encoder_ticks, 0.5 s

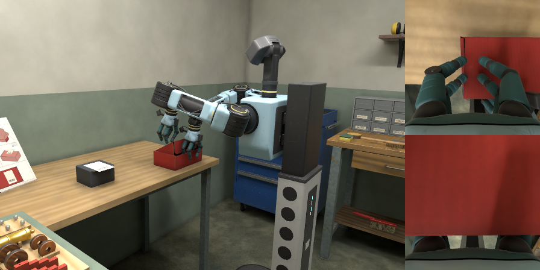R joints 102 14 -108 96 -88 72 -10, 457 6 59, 14 0 -99, 2 -100 0, 38, tips 19 -27 131, 19 27 131, -19 27 131, -19 -27 131. L joints 110 27 -108 91 -83 75 -28, 543 93 142, 22 0 -98, 2 -100 1, 19, tips 19 18 131, 19 -17 131, -19 -17 131, -19 18 131. Torso joints 623. Base. Camera -490 1178 508, 58 -78 -22, -80 -60 2
3207,2208,816,3141,1045,2870,1933,38,19,-27,131,19,27,131,-19,27,131,-19,-27,131,3305,2359,819,3079,1102,2907,1732,19,19,18,131,19,-17,131,-19,-17,131,-19,18,131,623,0,0,2048

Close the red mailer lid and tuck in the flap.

3278,2275,854,3264,1071,2914,1982,38,18,-27,131,19,27,131,-19,28,131,-19,-26,131,3285,2373,800,3130,1072,2878,1773,20,19,18,131,19,-18,131,-19,-18,131,-19,18,131,623,0,0,2048
